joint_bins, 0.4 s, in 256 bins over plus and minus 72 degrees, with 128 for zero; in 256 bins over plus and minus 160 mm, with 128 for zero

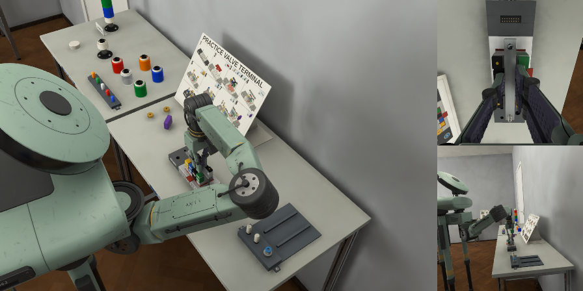R joints 37 115 -79 125 -63 84 172, 539 194 94, 0 0 -100, -99 -13 0, 15. Torso joints 584. Base. Camera 152 -645 1115, 33 62 -71, 88 -47 1

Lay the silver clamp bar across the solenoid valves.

128 128 128 128 128 128 128 64 128 128 128 128
